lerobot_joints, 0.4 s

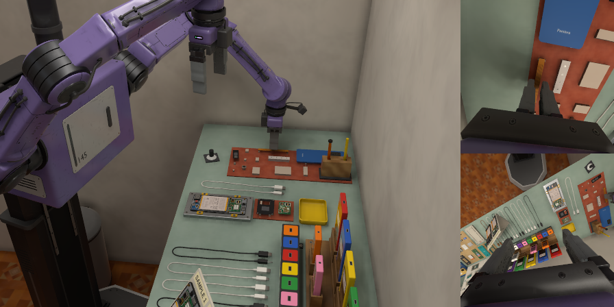R joints 143 -2 76 59 93 134 -168, 419 60 493, 0 0 -100, 0 100 0, 94. L joints 146 61 -8 93 -46 -55 -150, 427 535 38, 1 0 -100, 28 -96 0, 14. Torso joints 749. Base. Camera 837 -819 955, -32 76 -56, 92 39 0
{"right_j1.pos": 142.6, "right_j2.pos": -1.8, "right_j3.pos": 75.9, "right_j4.pos": 58.5, "right_j5.pos": 93.4, "right_j6.pos": 133.6, "right_j7.pos": -168.3, "right_grip.pos": 100, "left_j1.pos": 146.4, "left_j2.pos": 61.3, "left_j3.pos": -8.1, "left_j4.pos": 93.2, "left_j5.pos": -46.0, "left_j6.pos": -55.4, "left_j7.pos": -150.2, "left_grip.pos": 15, "t1.pos": 749.2, "forward.pos": 0.0, "left.pos": 0.0, "turn_left.pos": 0.0}

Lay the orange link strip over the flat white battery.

{"right_j1.pos": 142.7, "right_j2.pos": -1.8, "right_j3.pos": 75.9, "right_j4.pos": 58.5, "right_j5.pos": 93.4, "right_j6.pos": 133.6, "right_j7.pos": -168.3, "right_grip.pos": 100, "left_j1.pos": 143.2, "left_j2.pos": 61.6, "left_j3.pos": -6.4, "left_j4.pos": 92.2, "left_j5.pos": -46.6, "left_j6.pos": -53.9, "left_j7.pos": -150.1, "left_grip.pos": 21, "t1.pos": 749.2, "forward.pos": 0.0, "left.pos": 0.0, "turn_left.pos": 0.0}
